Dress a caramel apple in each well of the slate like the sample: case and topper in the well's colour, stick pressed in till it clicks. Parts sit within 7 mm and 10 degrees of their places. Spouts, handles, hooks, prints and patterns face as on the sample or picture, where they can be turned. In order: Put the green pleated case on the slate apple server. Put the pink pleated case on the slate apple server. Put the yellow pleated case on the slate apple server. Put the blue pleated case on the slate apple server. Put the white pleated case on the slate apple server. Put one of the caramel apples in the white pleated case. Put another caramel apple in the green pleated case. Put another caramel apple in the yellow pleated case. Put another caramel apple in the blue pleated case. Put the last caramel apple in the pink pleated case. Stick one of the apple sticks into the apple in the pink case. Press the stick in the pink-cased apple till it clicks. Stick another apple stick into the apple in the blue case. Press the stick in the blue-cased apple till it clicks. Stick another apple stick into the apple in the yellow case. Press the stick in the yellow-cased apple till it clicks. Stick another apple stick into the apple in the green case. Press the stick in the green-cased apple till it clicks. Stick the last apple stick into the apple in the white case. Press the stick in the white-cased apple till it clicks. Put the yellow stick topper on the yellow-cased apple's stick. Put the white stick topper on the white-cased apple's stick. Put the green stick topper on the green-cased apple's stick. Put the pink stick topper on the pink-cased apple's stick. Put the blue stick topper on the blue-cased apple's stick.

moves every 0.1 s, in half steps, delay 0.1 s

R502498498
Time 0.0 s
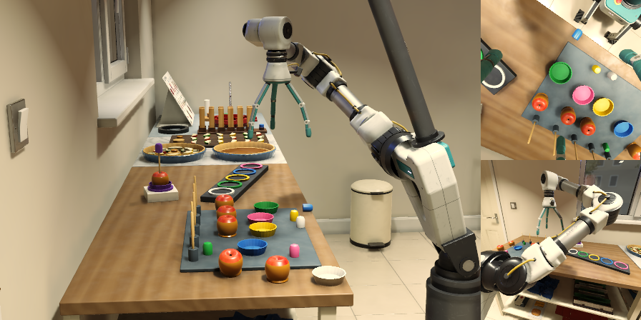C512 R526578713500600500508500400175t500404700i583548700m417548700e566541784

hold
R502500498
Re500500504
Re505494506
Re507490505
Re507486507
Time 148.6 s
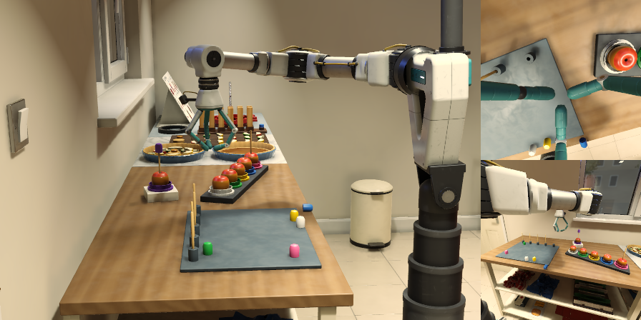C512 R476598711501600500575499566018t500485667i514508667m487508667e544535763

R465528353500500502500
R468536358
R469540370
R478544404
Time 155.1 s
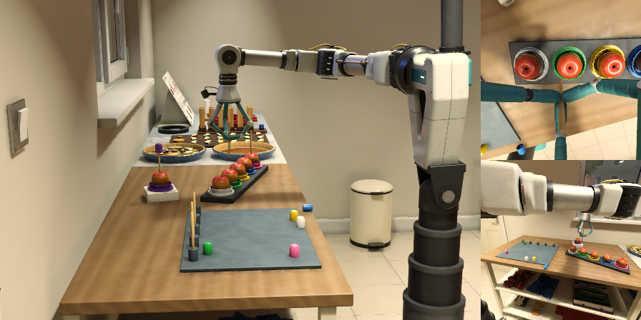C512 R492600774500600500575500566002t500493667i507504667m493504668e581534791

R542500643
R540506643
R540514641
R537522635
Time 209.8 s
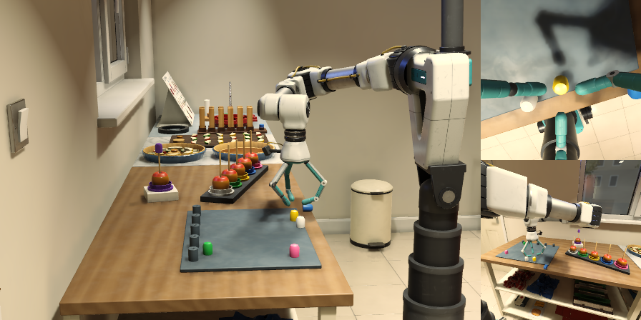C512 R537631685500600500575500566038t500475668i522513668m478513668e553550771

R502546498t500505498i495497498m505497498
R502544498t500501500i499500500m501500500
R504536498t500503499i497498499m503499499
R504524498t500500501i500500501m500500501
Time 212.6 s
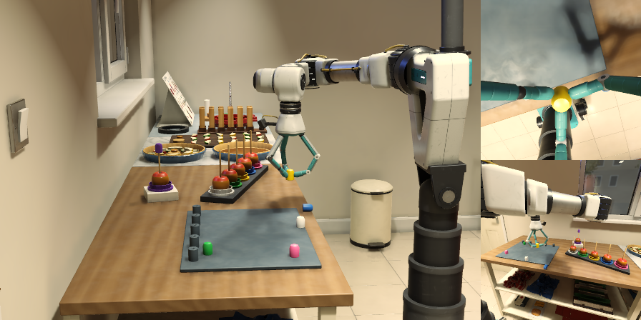C512 R533608695500600500575501566020t500484667i514508667m486509667e562537780

R462398608
R461410616
R458424625
R457440631
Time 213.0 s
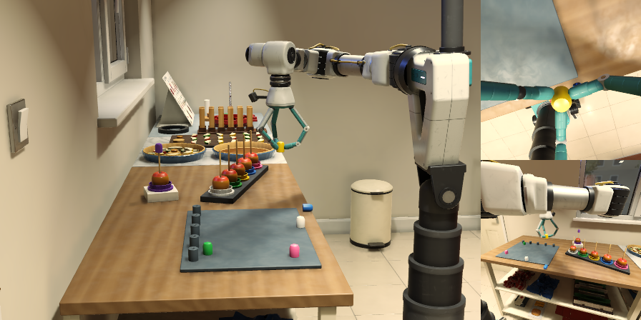C512 R527592712500600499575501566020t500484667i514508667m486509667e574533788

R453456637
R451470639
R450482644
R450492644
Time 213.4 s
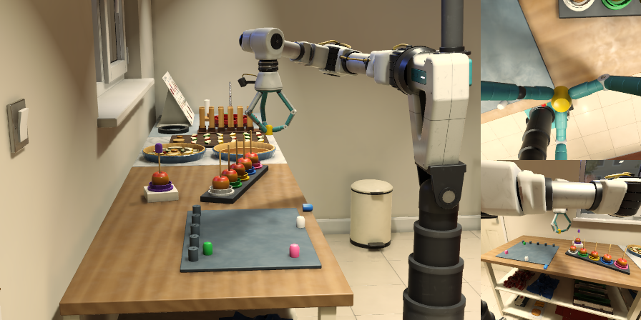C512 R519585734500600499575501567020t500484667i514508667m486509667e584532793

R450496646
R450498644e533494513
R450498644
R450498644
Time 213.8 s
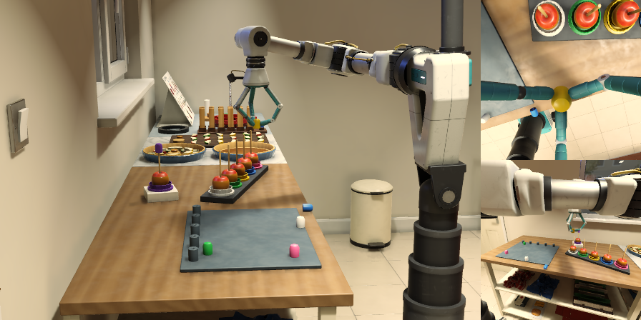C512 R510585756500600499575500567020t500484667i514508667m486509667e589531795

R452502643
R452510643
R453518637
R456526627
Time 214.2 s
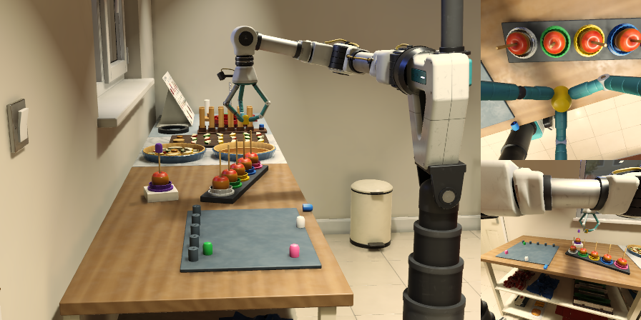C512 R502586779500600499575501566020t500484667i514508667m486509667e588531794

R467530596
R480532564
R491522533
hold
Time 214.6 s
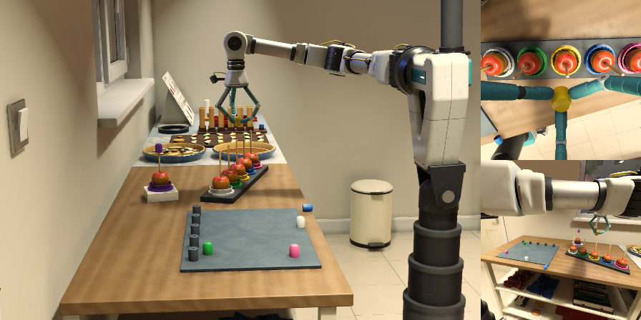C512 R497591794500600499575500566020t500484667i514508667m486509667e585532793

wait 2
R502498498
hold
R502500498i495497498m506497497
R502512498t500506497i492496496m509495495
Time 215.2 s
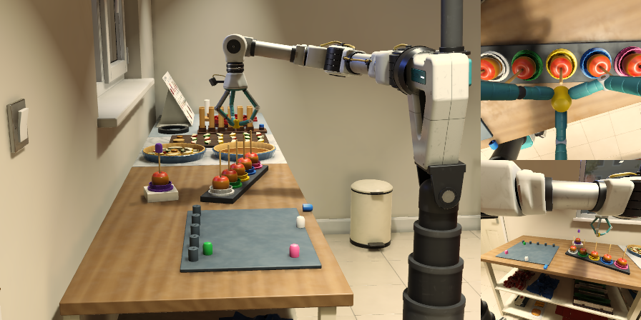C512 R496592796500600500575500567020t500484667i514508667m486509667e585532793

R502528498t500507497i491495495
R502542498
R502550498
R502546496
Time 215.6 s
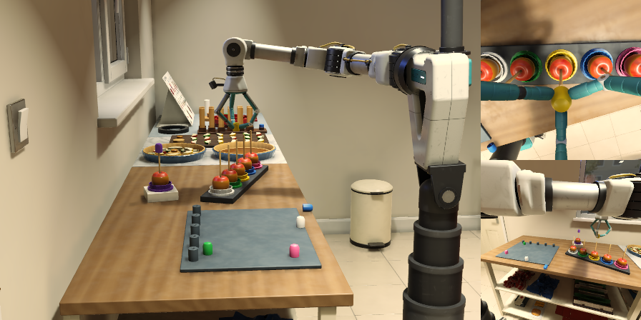C512 R496597796500600500575500567019t500485667i514508667m486508667e586534793

R502540496
R502534496
R502532498
R504534498
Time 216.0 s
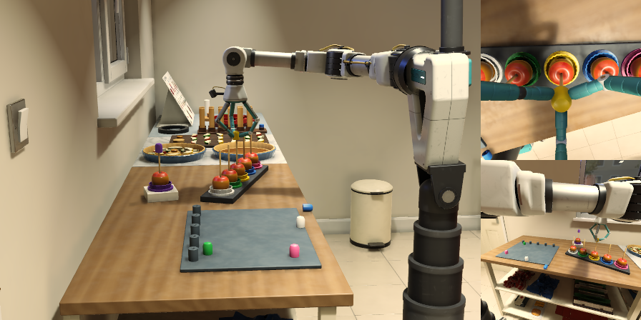C512 R496604795500600500575500567019t500485667i514508666m486509666e586535794

R504532498
R502526500
hold
hold
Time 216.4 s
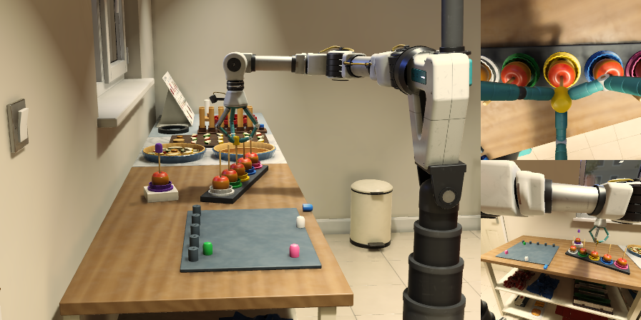C512 R496608795500600500575501566019t500485667i514508666m486509666e586536794

hold
R502502498t500505498i492496497
R502498498t500504498i495497498m506497498
Rt500501500i498499500m502499500
Rt500499500i500500501m500500501
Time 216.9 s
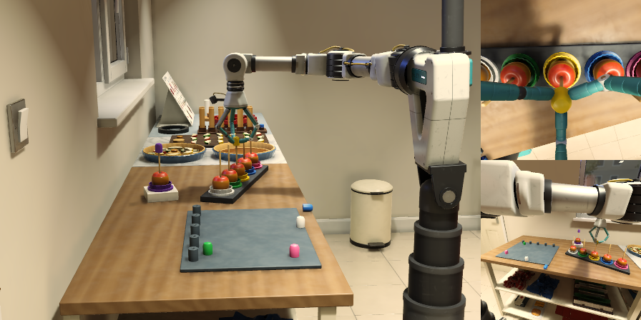C512 R496608795500600500575501566019t500485667i514509666m486509666e586536794

Rt500499500i501500500m499500500
Rt500498500i502501500m499501500
Rt500498499i502501499m498501499
Rt500494500i505503500m495503500
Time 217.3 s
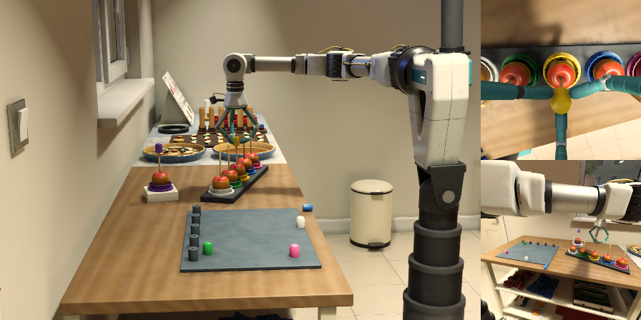C512 R496608795500600500575500567024t500482667i516510666m484510666e586536794

Rt500494500m495503500
Rt500496501i503502501m497501501
Rt500498501
R502492498i501500501
R502478498
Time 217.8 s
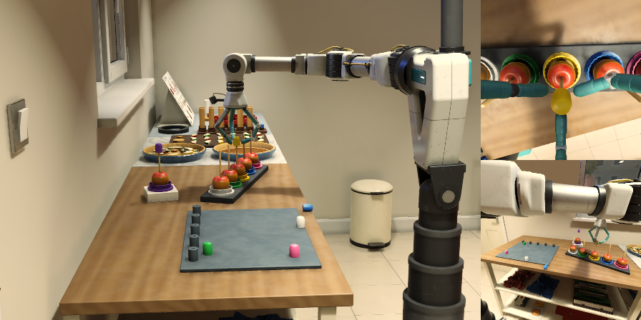C512 R496608795500600500575500566035t500476668i520512667m479512667e586536794

R503460494t500498500i502501500m498501500
R511444473i502501500
R521436448
R532444414
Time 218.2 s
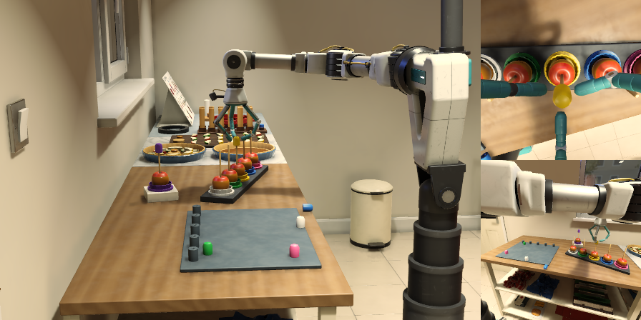C512 R497603794500600500575500566039t500474668i522513667m477513667e587535794

R541458387
R547474369e517490506
R549484363
R551492360
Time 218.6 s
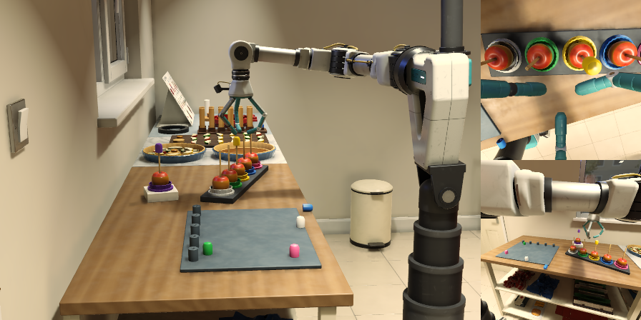C512 R502597777499600500575500567040t500474668i523513667m477513667e590533795

R552496358
R552498358
R550498358
R550498358
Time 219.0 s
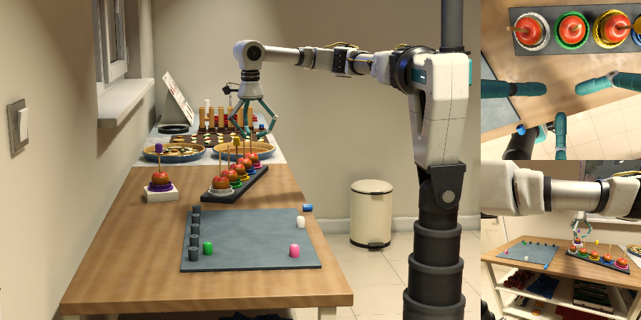C512 R510596756499600500575500566040t500474668i523513667m477513667e589533795

R550498358
R550498358
R550498358e450502481
R550502358e441502476
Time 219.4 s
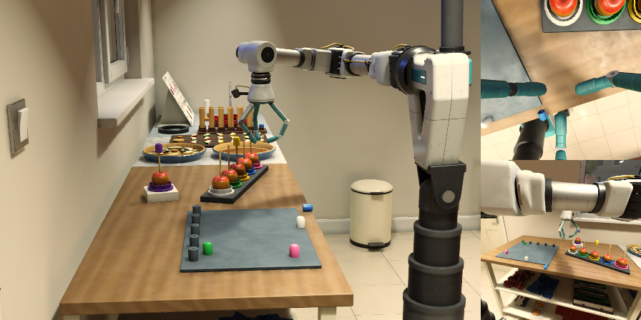C512 R517596734499600500575500566040t500474668i523513667m477513667e582534792

R551508360e432502466
R551518362e430506465
R551528364
R549540367
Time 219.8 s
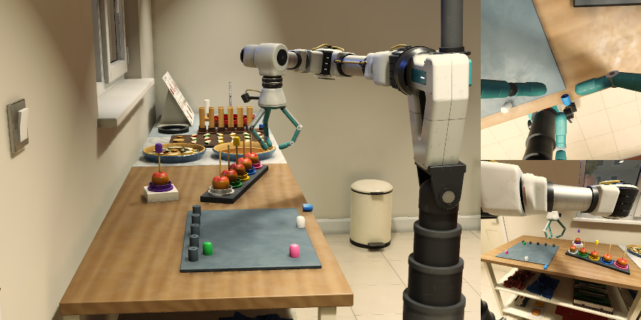C512 R525598712500600500575500566040t500474668i523513667m477513667e570535786

R547550369
R546560373
R546568375
R544572379
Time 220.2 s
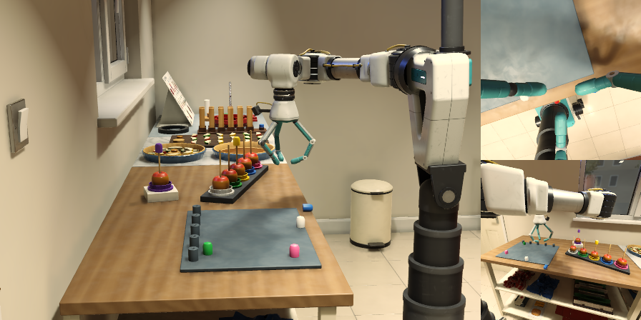C512 R532606693500600500575500566040t500474668i523513667m477513667e555540775

R543578383e426544417
R536586400
R530592421
R521584448
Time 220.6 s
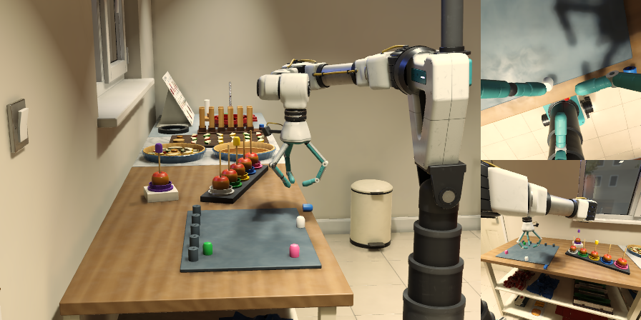C512 R538619675500600500575500566040t500474668i523513667m477513667e544547762

R513568471
R507542487
hold
R502508498
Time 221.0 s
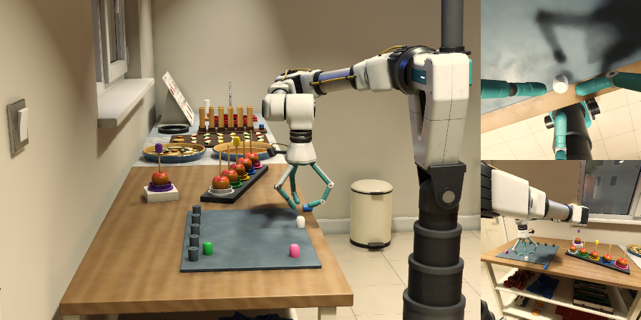C512 R540629671500600500575500566040t500474668i523513667m477513667e543552759

R502502498
hold
hold
R504510498
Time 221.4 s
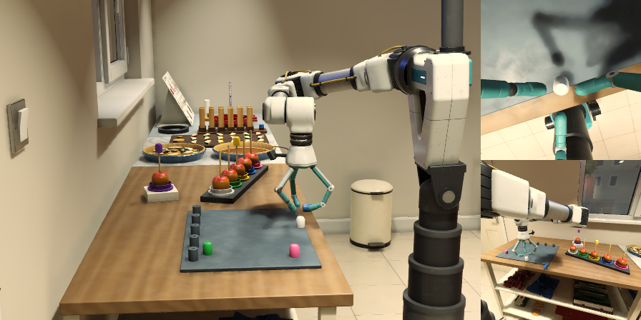C512 R540630670500600500575500566040t500474668i523513667m477513667e543552759

R504524498t500503500i498499500m502499500
R504538498t500502499i498499499
R502544498t500504498i495497498m505497498
R502544498t500501500i500500501m500500501
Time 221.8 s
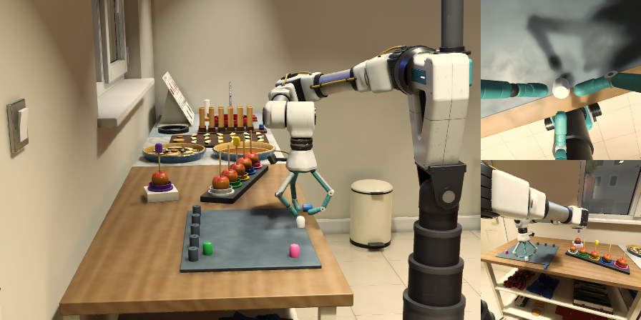C512 R540635670500600500575500567034t500477667i520511666m480512667e543555758

R502536498t500502500i498499500m502499500
R502524500t500500501i500500501m500500501
Rt500501499i497498499m503498499
Rt500500501i500500501m500500501
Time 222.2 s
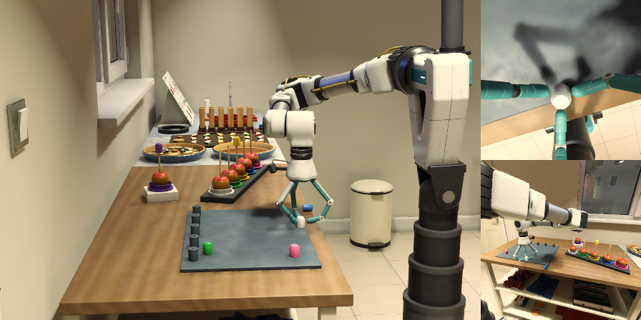C512 R540640670500600500575500566030t500478667i518511667m481511667e544557758

R502500498t500502501i498499501m502499501
Rt500504501i496498501m504498501
Rt500505500m505497500
Rt500505500i495497500m505497500
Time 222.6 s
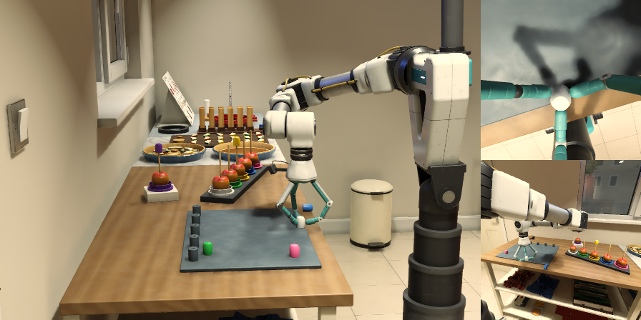C512 R540640670500600500575500566022t500482668i515509668m485509668e544557758

Rt500501499i499499499m501500499
Rt500502498i496498497m503498497
Rt500504497i495497496m505497496
hold
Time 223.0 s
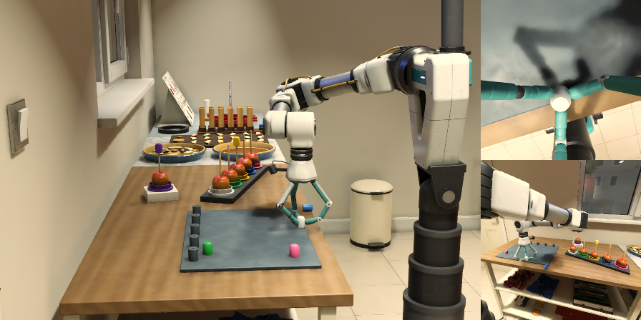C512 R540640670500600500575500566020t500483667i514508667m486508667e544557758

Ri496497498m504498498
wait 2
R502480498
R502458500
R498424502
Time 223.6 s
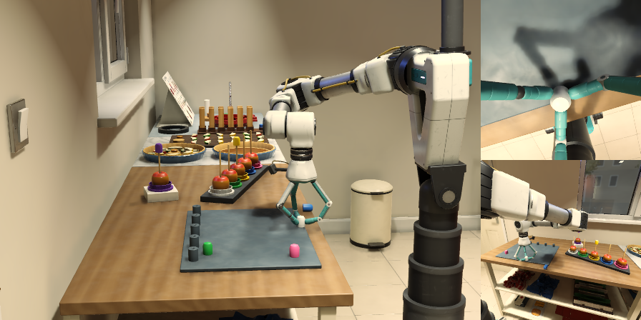C512 R540639670500600500575500566020t500483667i514508667m486508667e544557758

R495396509e498444516
R490376517e502432524
R483364528e511426535
R474362541e522428542
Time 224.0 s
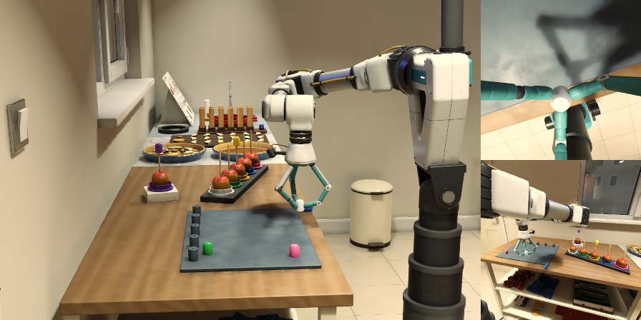C512 R539624672500600500575501566020t500483667i514508667m486508667e544547761

R465366552e531432547
R456374565e541438554
R449384575e550442557
R442396586e556454559
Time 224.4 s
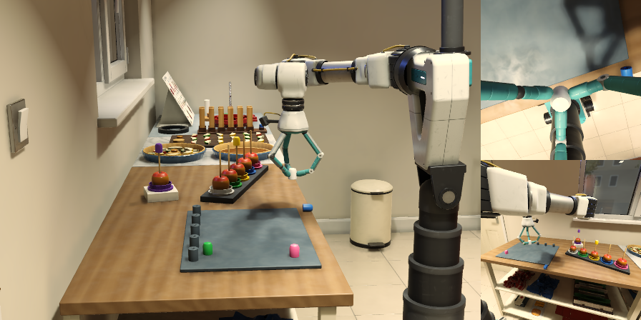C512 R533603681500600500575501566020t500483667i514508667m486508667e549537769

R437408595e558460555
R430424603
R424438608
R423458614
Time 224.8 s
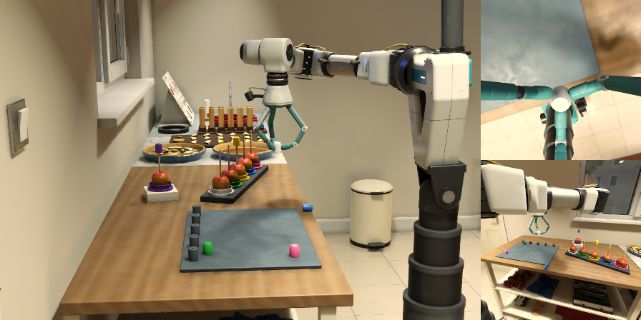C512 R522590696500600499575500567020t500483667i514508667m486508667e557532777

R419472618
R419484620
R417492621
R417496621
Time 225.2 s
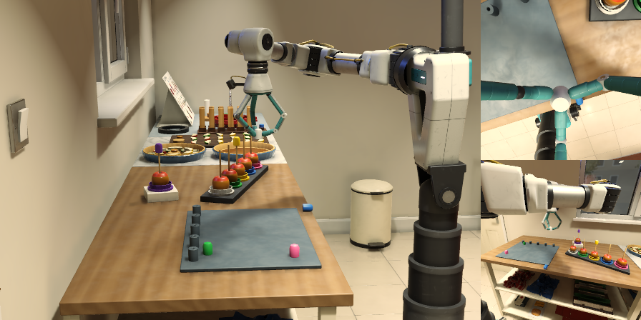C512 R509585714500600499575500567020t500483667i514508667m486508667e564531782

R417500621
R418504623
R419508620
R423516616
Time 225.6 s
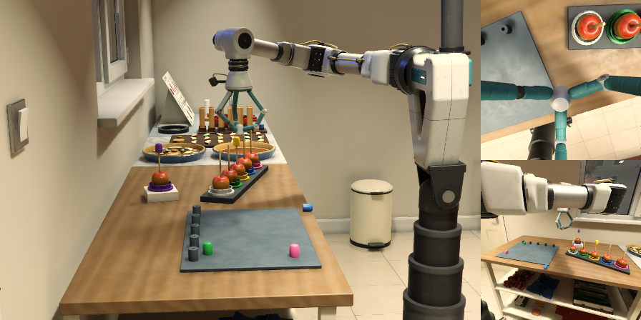C512 R496586733501600499575500567020t500483667i514508667m486508667e567532784

R430524605
R446530582
R463530554
R481520528e500500500
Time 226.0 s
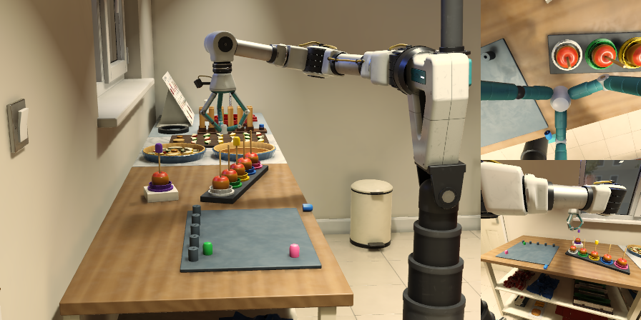C512 R485590749501600499575500566020t500483667i514508667m486508667e566533783

R493510511
hold
hold
hold
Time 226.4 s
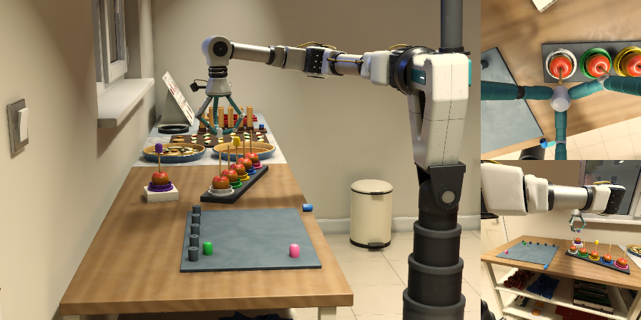C512 R483592752500600500575500567020t500483667i514508667m486508667e566532783

hold
R504512496t500506497i493496497m507496498
R502528496t500508496i491494496m508495497
R502544496i491494495m508495496
R502552498m509495496
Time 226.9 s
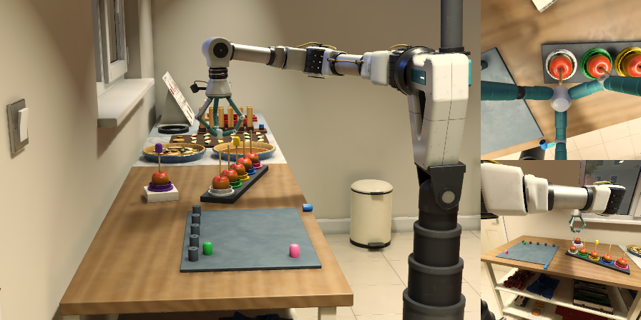C512 R483595751500600500575500566019t500484666i514508667m487508667e566534783

R502548498
R504540498
R504534498
R504534498
